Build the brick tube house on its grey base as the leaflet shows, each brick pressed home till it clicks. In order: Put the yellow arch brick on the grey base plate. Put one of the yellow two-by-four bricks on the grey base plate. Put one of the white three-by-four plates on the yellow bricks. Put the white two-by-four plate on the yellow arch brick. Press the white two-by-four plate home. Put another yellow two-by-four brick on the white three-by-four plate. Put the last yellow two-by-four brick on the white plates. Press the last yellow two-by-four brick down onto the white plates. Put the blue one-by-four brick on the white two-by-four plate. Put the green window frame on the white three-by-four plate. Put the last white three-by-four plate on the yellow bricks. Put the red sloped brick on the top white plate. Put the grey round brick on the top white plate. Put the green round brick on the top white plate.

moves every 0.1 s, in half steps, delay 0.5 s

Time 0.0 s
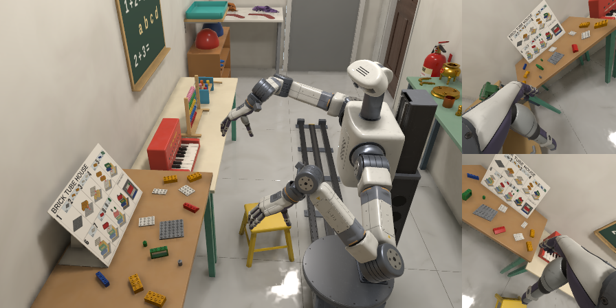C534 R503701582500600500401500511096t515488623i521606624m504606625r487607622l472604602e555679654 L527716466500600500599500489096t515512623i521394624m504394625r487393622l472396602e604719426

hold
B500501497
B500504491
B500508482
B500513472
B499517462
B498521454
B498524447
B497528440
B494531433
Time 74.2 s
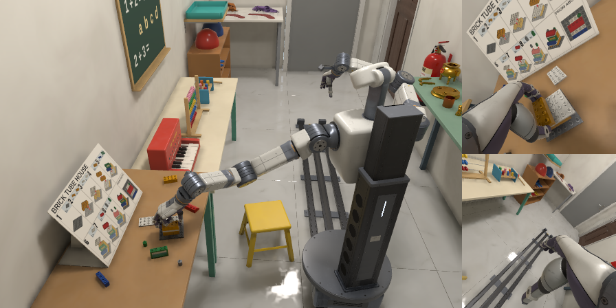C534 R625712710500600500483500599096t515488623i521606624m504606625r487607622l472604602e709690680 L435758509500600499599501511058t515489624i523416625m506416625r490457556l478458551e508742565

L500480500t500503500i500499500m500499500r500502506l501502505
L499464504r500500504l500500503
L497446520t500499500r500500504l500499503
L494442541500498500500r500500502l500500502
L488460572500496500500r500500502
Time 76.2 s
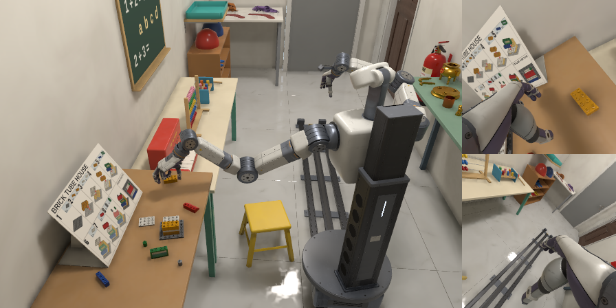C534 R625712710500600500483500599096t515488623i521606624m504606625r487607622l472604602e709690680 L426750573500600499598500520075t515498624i523408625m506409625r490460566l478461559e513752586

L499526504
L500518500
hold
hold
hold
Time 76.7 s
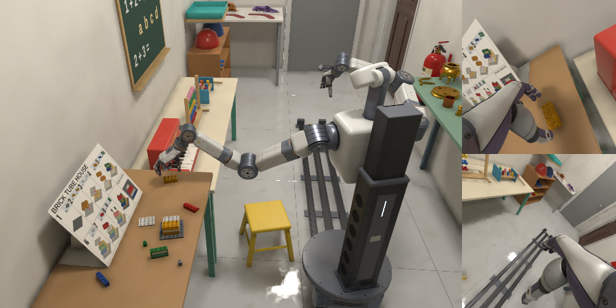C534 R625712710500600500483500599096t515488623i521606624m504606625r487607622l472604602e709690680 L423756593500600499598500522075t515498624i523408625m506409625r490460566l478461559e515752594

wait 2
L500512497
L500526497
L500532497e510516493
L500528500e508514491
L500518500
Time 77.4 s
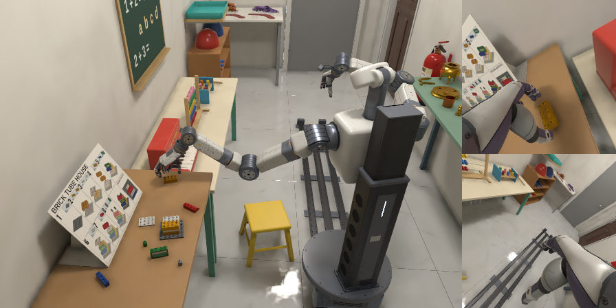C534 R625712710500600500483500599096t515488623i521606624m504606625r487607622l472604602e709690680 L422759594500600500598500522075t515498624i523408625m506409625r490460566l478461559e516754595

L500508500500498500500
hold
Lt500495500i500505500m500505500
hold
Lt500495500i500505500m500505500
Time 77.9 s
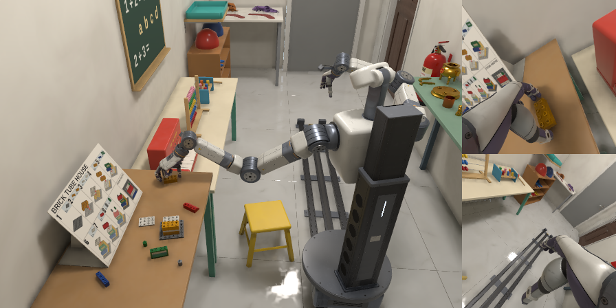C534 R625712710500600500483500599096t515488623i521606624m504606625r487607622l472604602e709690680 L422765593500600500598500522075t515498624i523408625m506409625r490460566l478461559e518757593

Lt500495500i500505500m500505500
Lt500495500i500505500m500505500
Lt500501500i500505500m500505500
Lt500493500i500503500m500502500
Lt501479499i500507500m500507499r500500498l501500498
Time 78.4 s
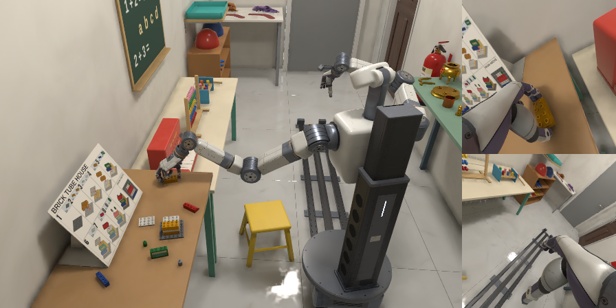C534 R625712710500600500483500599096t515488623i521606624m504606625r487607622l472604602e709690680 L422766593500600500597500523066t515494624i523413625m506413625r490460566l478461559e518757593

Lt502467495i499512499m500512497r500500497
Lt502467494i499515498m500515496r500500497l501499497
L500498500t502467493i499518498m500517496r500500497
L500488500r500500497l501500498
L500476500r500500497l500500498
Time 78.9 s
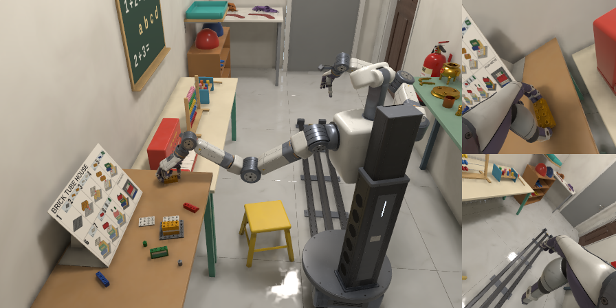C534 R625712710500600500483500599096t515488623i521606624m504606625r487607622l472604602e709690680 L422765593500600500597500523060t515492624i524417625m506417626r490460566l478461559e518757593

L500460500i498517498r500500497l500500498
L501448501
L500442500t503467493r500499497l500499498
L500444500
L500454500
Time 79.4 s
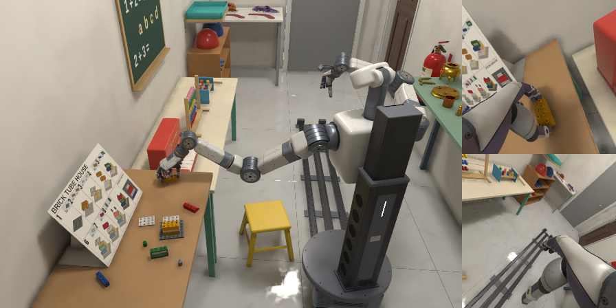C534 R625712710500600500483500599096t515488623i521606624m504606625r487607622l472604602e709690680 L422764593500600500597500523058t515490624i524417625m507417625r490460561l479460555e518757593

L500468500r500499499l500499499
L500484500
hold
L500500500r499499499l500500499
hold
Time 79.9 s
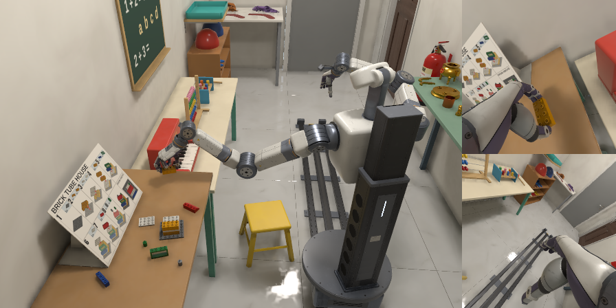C534 R625712710500600500483500599096t515488623i521606624m504606625r487607622l472604602e709690680 L422751593500600500597500523058t515489624i524417625m507417625r490459557l478459552e513751594

B499500500
B494501500
B486504500
B475507501
B465510501
B456512501
B449514501
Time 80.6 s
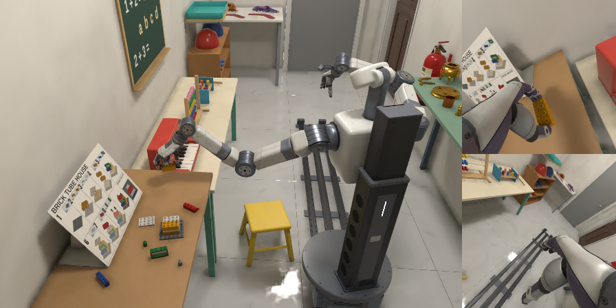C534 R625713710500600500483500599096t515488623i521606624m504606625r487607622l472604602e709690679 L423747593500600500597500523058t515489624i524417625m507417625r490458556l478458551e512748593

B443516501
B438517501
B435518501
B433519501
B435518501
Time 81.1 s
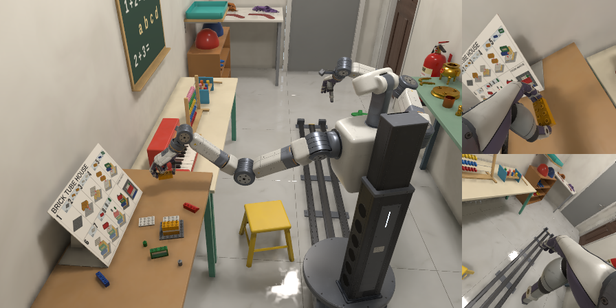C534 R623713692500600500483500598096t515488623i521606624m504606625r487607622l472604602e707690665 L421748575500600499597500523058t515489624i524417625m507417625r490458556l478458551e511748578

B437518501
B442517501
B446515501
B454513501
B462511501
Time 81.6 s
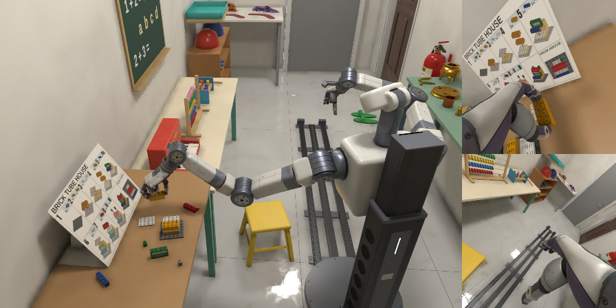C534 R619712657500600500482500598096t515488623i521606624m504606625r487607622l472604602e703690631 L417747538500600500597500523058t515489624i524417625m507417625r490458556l478458551e507748543

B471508500
B481505500
B491503500
hold
hold
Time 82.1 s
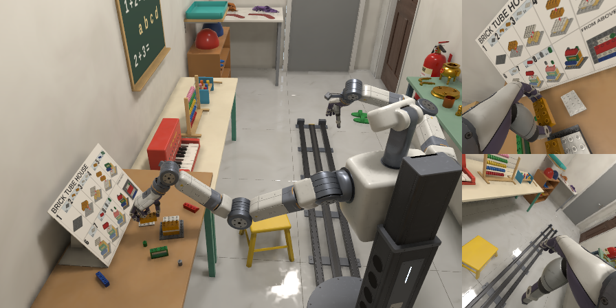C534 R616712627500600500482500598096t515488623i521606624m504606625r487607622l472604602e700690599 L414747507500600500597500524058t515489624i524417625m507417625r490458556l478458551e504748512

hold
hold
hold
hold
hold
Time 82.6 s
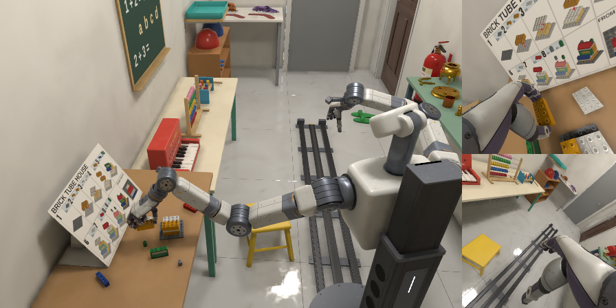C534 R615712620500600500482500598096t515488623i521606624m504606625r487607622l472604602e699690590 L413748501500600500597500524058t515489624i524417625m507417625r490458556l478458551e503748502

hold
L514498505500502500500
L533496512500504500500
L558494523501508501500
L575492529503510500500
L580496530501512499500
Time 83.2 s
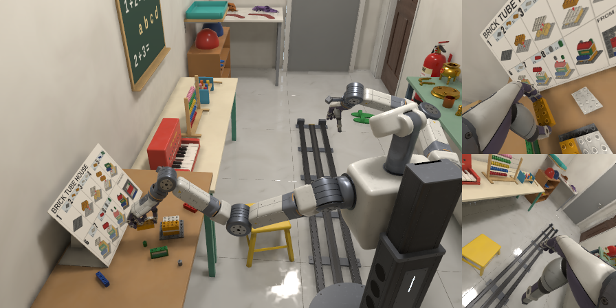C534 R615712620500600500482500598096t515488623i521606624m504606625r487607622l472604602e699690590 L413747501500600500597500524058t515489624i524417625m507417625r490458556l478458551e503748502

L574500527501512499500
L551512519
L526522511
L507522504499502499500
L500516500
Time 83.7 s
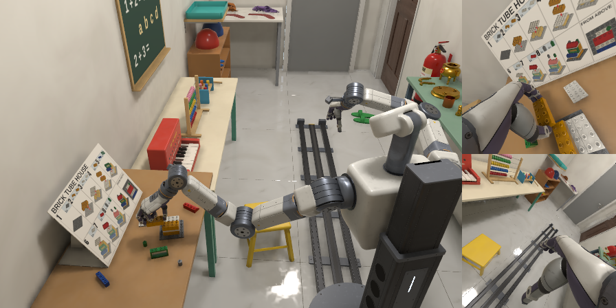C534 R615712620500600500482500598096t515488623i521606624m504606625r487607622l472604602e699690590 L424746505499600501598501519058t515489624i524417625m507417625r490458556l478458551e508755505

hold
L500502500501500499500
hold
hold
hold
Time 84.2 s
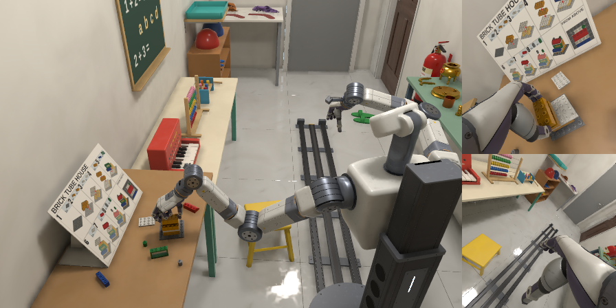C534 R615712620500600500482500598096t515488623i521606624m504606625r487607622l472604602e699690590 L435750509499600501599500513058t515489624i524417625m507417625r490458556l478458551e514762507

L500502500
L500506500
L500506500
L500506500
L499506499
L499506499
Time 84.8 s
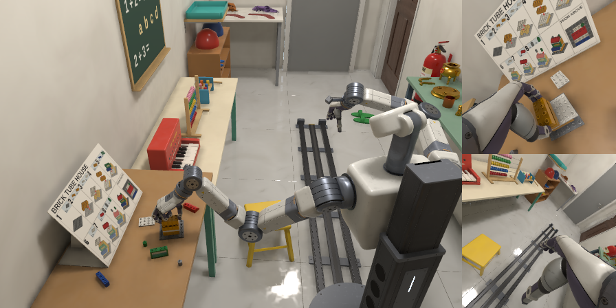C534 R615712620500600500482500598096t515488623i521606624m504606625r487607622l472604602e699690590 L435750509500600501599500513058t515489624i524417625m507417625r490458556l478458551e514762507

hold
hold
hold
hold
hold
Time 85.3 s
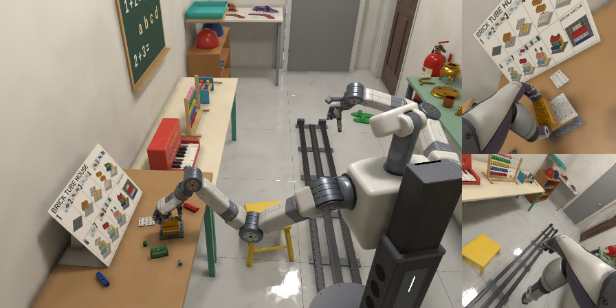C534 R615712620500600500482500598096t515488623i521606624m504606625r487607622l472604602e699690590 L435752509500600501599500513058t515490624i524417625m507417625r490458556l478458551e515763507

L500506500
L500508500
L500514500
L500520500
L500524500
L500530500
L499534501
L499540501
L499540501499502496500
hold
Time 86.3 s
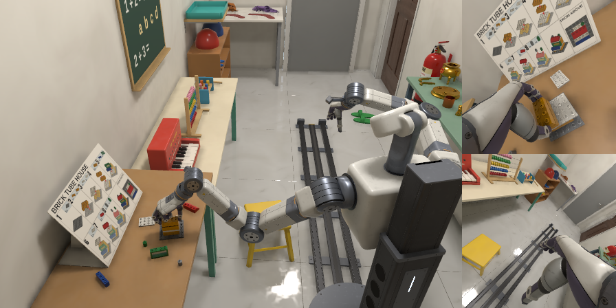C534 R615712620500600500482500598096t515488623i521606624m504606625r487607622l472604602e699690590 L435752509499600501599501513058t515489624i524417625m507417625r490458556l478458551e516763507

hold
L499530501
hold
hold
L499524501t502465493i499518498m499517497r500499500
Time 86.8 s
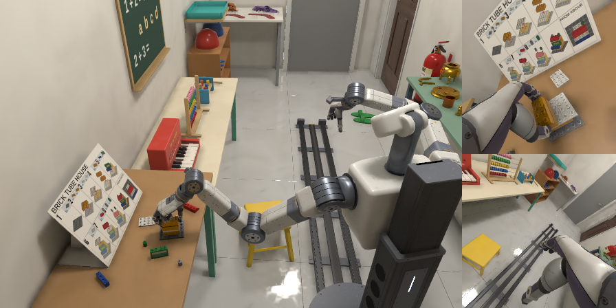C534 R616712620500600500482500598096t515488623i521606624m504606625r487607622l472604602e699690590 L435753509498600501599502513058t516489624i523417625m507417625r490458556l478458551e517764507

L499518501
L499514501
L499508501t501473496i499514499m499513498
L499504501t500491500i500505500m500505500
L500500500t500501500i500499500m500499500
Lt500502500i500497500m500497500
L501500501t500504500i500495500m500495500
L500498500t500508500i500491500m500491500r500502503l501501504
